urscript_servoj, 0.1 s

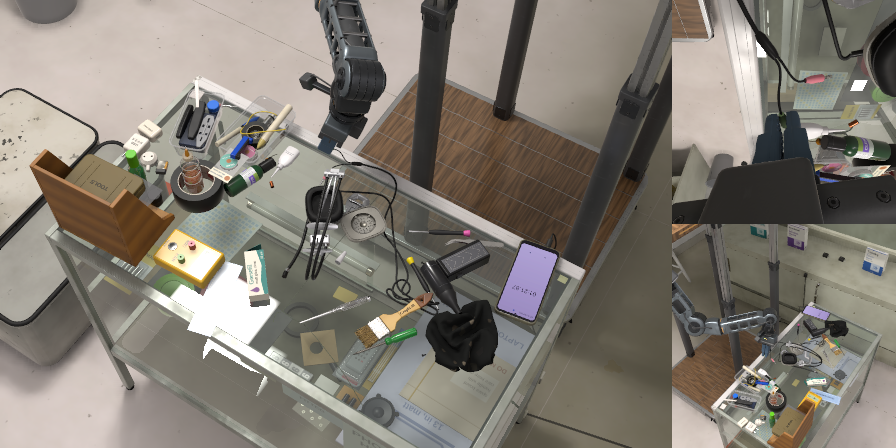R joints -81 36 -53 77 12 -108 -63, 152 548 64, 30 6 -95, -21 98 0, 7. Torso joints 436. Camera -489 1466 1495, 31 -45 -84, -84 -54 -2
servoj([-1.4108, 0.6336, -0.9336, 1.3384, 0.2176, -1.8849, -1.0961])
rq_move(237)
set_torso([0.436])

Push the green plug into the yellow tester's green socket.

servoj([-1.3762, 0.6163, -0.9098, 1.3922, 0.2545, -1.8918, -1.1210])
rq_move(255)
